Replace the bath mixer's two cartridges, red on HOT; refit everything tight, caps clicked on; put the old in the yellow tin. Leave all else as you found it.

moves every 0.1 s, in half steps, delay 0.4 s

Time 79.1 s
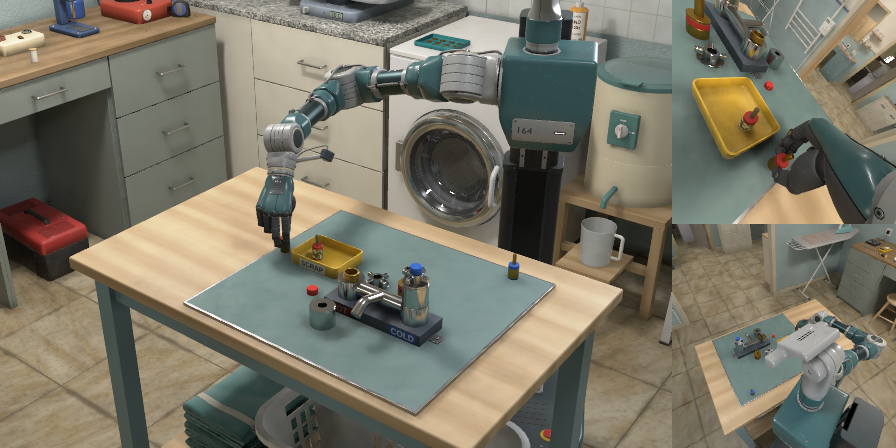C528 R467737689500600500485500401016t515532624i524564626m506563625r490540564l479539558e503683788

Rr500500497l500500498
R503492499
R503480499t502512497r499501497l500501498
R504460497500494500500
R504444495500486500500
R513436482500476500500e484492482
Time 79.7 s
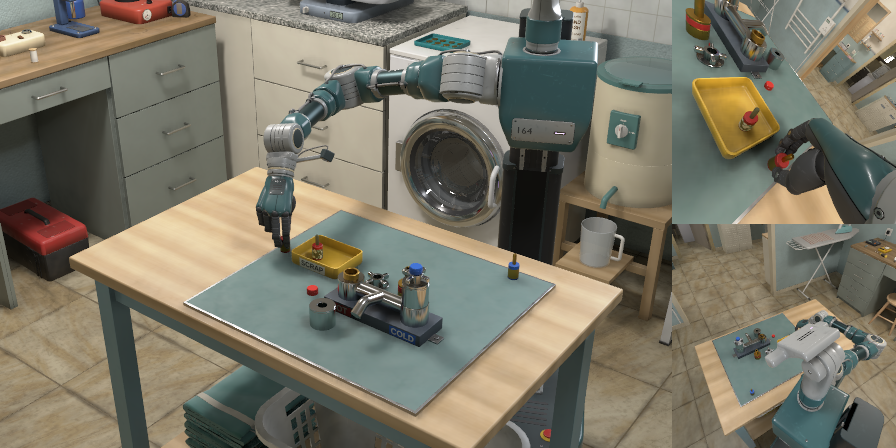C528 R467737689500600500485500401016t515532624i524563626m506563625r491540559l479539554e503683788

R526442463500472500500r500502499l500501499e475488468
R541450440500468500500e465480453
R554458422500464500500e456468438
R562462410500462500500e451456424
R564462406500462500500e453450416
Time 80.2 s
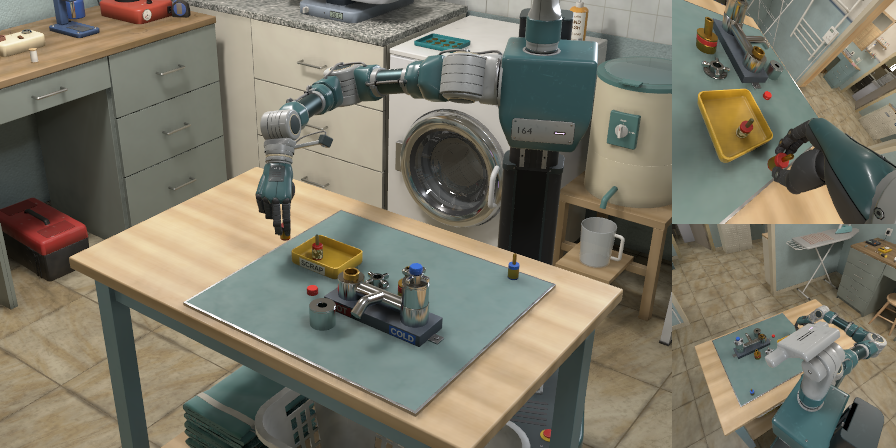C528 R467728688500600500493500400016t515532624i524563626m506563625r490541557l479540552e502681786

R564462406500464500500
R564460406500464500500
R563462408500464500500
R563462408498464499500
R564464411498464499500
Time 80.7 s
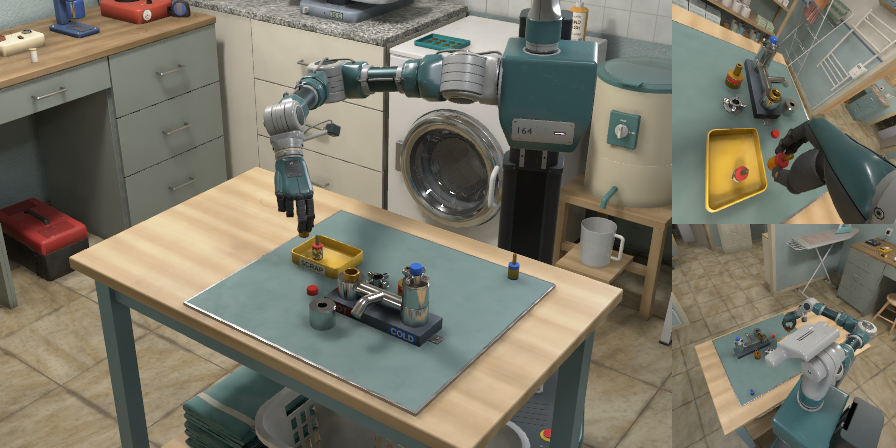C528 R480717669500600500524500403016t515532625i524563626m506563625r490543556l478541551e491673771

R562466414498464499500
R552476427498466499500
R537490449498474499500
R522514471498478499500
R513534486497480501500
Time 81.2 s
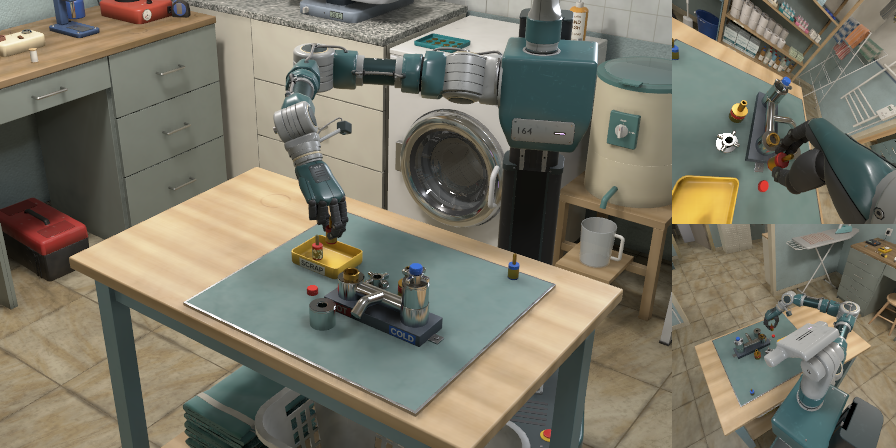C528 R496707643500600501555501417016t515532625i524563626m506563625r490543556l478541551e484653740

R507546494499484502500
R504542500500490500500
R504528502
R504512502500498500500
hold
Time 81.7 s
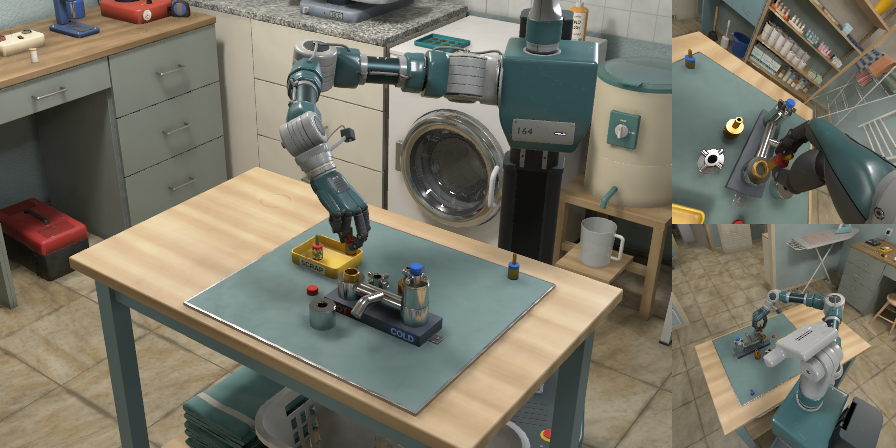C528 R502709633500600500571500430016t515532625i524563626m506563625r490543556l478541551e485650729

hold
hold
hold
hold
hold
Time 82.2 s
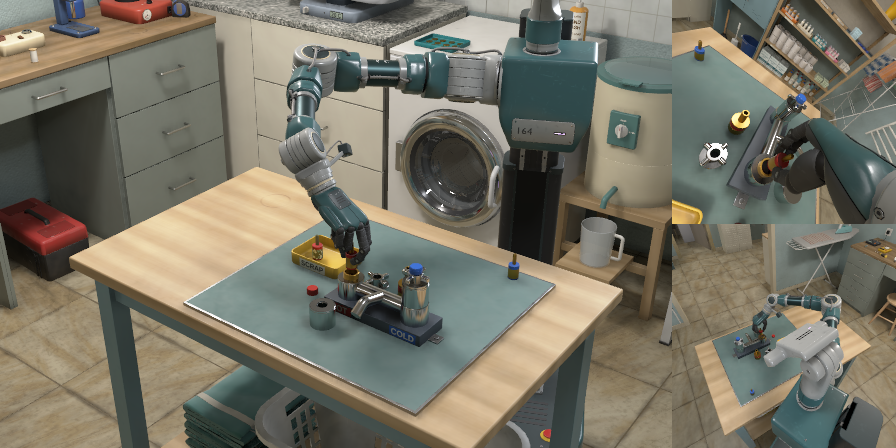C528 R503715633500600500575500433016t515532625i524563626m506563625r490543556l478541551e485652726

hold
hold
R503496504
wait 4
R502500505
R500500509
R501504507
R503506504
R504508502
R502510501
